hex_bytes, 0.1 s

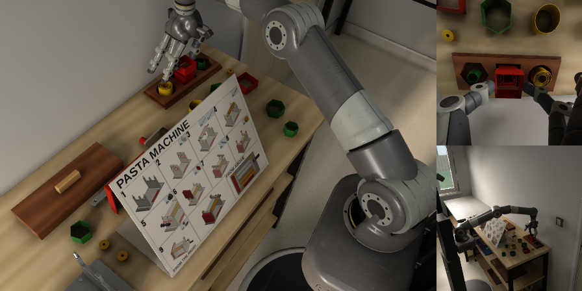R -65 816 974, -2 100 -3, -66 -4 -75, 49, tips 0 -38 176, 30 116 164, 0 35 178, -30 116 164. Base. Camera 915, 4 79 61, 100 -5 0

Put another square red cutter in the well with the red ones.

7F47FC8188057FF7F7C5D800800800800800800800800800800800800800800800
